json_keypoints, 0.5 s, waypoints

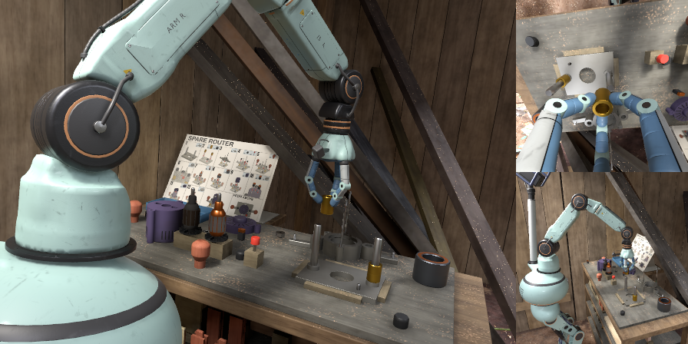R 370 -361 210, 0 -1 -100, 80 60 -1, 23, tips 0 -19 147, 17 11 146, -18 10 147. Base. Camera -543 -317 422, 97 13 -18, 15 -98 9
{"arm": {"points": [369.9, -359.9, 329.7, 352.1, -374.3, 210.0, 386.9, -348.4, 209.5], "thumb": [0.0, -18.6, 146.7], "index": [17.1, 10.5, 146.3], "middle": [-17.6, 10.2, 146.9]}, "base": [0.0, 0.0, 0.000]}

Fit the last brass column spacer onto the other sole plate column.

{"arm": {"points": [378.1, -345.0, 305.8, 366.3, -353.5, 185.9, 389.5, -336.5, 185.8], "thumb": [0.0, -3.5, 139.4], "index": [1.1, -0.5, 136.3], "middle": [1.1, -0.5, 136.3]}}
